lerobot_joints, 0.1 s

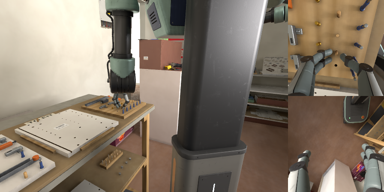R joints -16 87 130 78 -80 -50, 351 -381 279, 0 0 -100, 0 100 0, 126, tips 0 -75 146, 12 74 147, -12 74 147. L joints -2 2 99 0 -91 52, 431 254 53, 11 3 -99, -61 -79 -9, 19, tips 0 19 146, 12 -17 147, -12 -18 147. Torso joints 900. Base. Camera -498 266 393, 94 -16 -29, -17 -99 0
{"right_j1.pos": -15.6, "right_j2.pos": 87.4, "right_j3.pos": 129.6, "right_j4.pos": 78.0, "right_j5.pos": -79.7, "right_j6.pos": -49.6, "right_grip.pos": 100, "right_thumb_x.pos": 0.0, "right_thumb_y.pos": -74.9, "right_thumb_z.pos": 145.6, "right_index_x.pos": 11.5, "right_index_y.pos": 73.6, "right_index_z.pos": 146.7, "right_middle_x.pos": -11.5, "right_middle_y.pos": 73.6, "right_middle_z.pos": 146.7, "left_j1.pos": -2.1, "left_j2.pos": 2.0, "left_j3.pos": 98.9, "left_j4.pos": 0.5, "left_j5.pos": -90.6, "left_j6.pos": 52.5, "left_grip.pos": 15, "left_thumb_x.pos": 0.0, "left_thumb_y.pos": 18.8, "left_thumb_z.pos": 145.6, "left_index_x.pos": 11.5, "left_index_y.pos": -17.5, "left_index_z.pos": 147.0, "left_middle_x.pos": -11.5, "left_middle_y.pos": -17.5, "left_middle_z.pos": 146.7, "t1.pos": 900.2, "forward.pos": 0.0, "left.pos": 0.0, "turn_left.pos": 0.0}

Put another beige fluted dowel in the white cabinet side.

{"right_j1.pos": -15.6, "right_j2.pos": 87.4, "right_j3.pos": 129.6, "right_j4.pos": 78.0, "right_j5.pos": -79.6, "right_j6.pos": -49.6, "right_grip.pos": 100, "right_thumb_x.pos": 0.0, "right_thumb_y.pos": -74.9, "right_thumb_z.pos": 145.6, "right_index_x.pos": 11.5, "right_index_y.pos": 73.6, "right_index_z.pos": 146.8, "right_middle_x.pos": -11.5, "right_middle_y.pos": 73.6, "right_middle_z.pos": 146.8, "left_j1.pos": -2.2, "left_j2.pos": 1.9, "left_j3.pos": 98.4, "left_j4.pos": 0.4, "left_j5.pos": -89.8, "left_j6.pos": 52.5, "left_grip.pos": 15, "left_thumb_x.pos": 0.0, "left_thumb_y.pos": 19.2, "left_thumb_z.pos": 145.5, "left_index_x.pos": 11.5, "left_index_y.pos": -17.6, "left_index_z.pos": 146.9, "left_middle_x.pos": -11.5, "left_middle_y.pos": -17.4, "left_middle_z.pos": 146.3, "t1.pos": 900.2, "forward.pos": -0.1, "left.pos": 0.0, "turn_left.pos": 0.0}
